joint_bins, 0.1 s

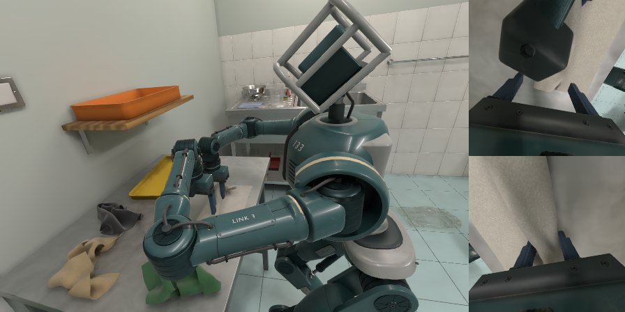R joints 83 24 -82 102 84 -96 -12, 427 -48 837, 1 1 -100, 100 -2 1, 45. L joints 87 32 -78 106 90 -101 -17, 427 100 888, 1 0 -100, -100 1 -1, 90. Torso joints 273. Base. Camera 121 606 1330, 28 -86 -42, -96 -26 -10

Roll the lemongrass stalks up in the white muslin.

128 128 128 128 128 128 128 89 128 128 128 128 128 128 128 208 128 128 128 128
